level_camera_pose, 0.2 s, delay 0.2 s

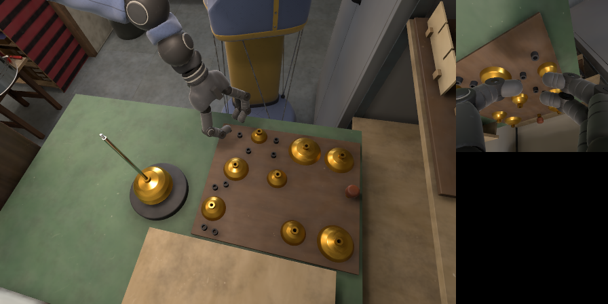R -44 594 403, 41 89 -20, 68 -15 72, 25, tips 0 -25 159, 15 23 160, -15 23 160. Base. Camera 1624, -9 88 47, 99 10 0
R489649351541589480568485572025t500500500i500500500m500500500 B500500500

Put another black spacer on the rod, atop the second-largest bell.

R493660352543589482565484575026
